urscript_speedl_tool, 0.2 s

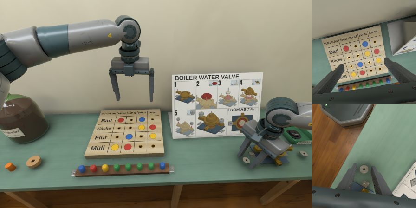R 366 540 314, 0 100 0, -41 0 91, 46. L -90 355 488, 0 100 0, 100 0 -4, 128. Base. Camera 563, 0 62 78, 100 0 0

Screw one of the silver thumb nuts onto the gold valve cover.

speedl(in_tool([0.001, -0.001, 0.000, 0.01, 0.01, 0.00]), a=5) # right
rq_move(220) # right
speedl(in_tool([0.000, 0.000, 0.000, 0.00, 0.00, 0.00]), a=5) # left
rq_move(0) # left
set_base([0.000, 0.000, 0.00])
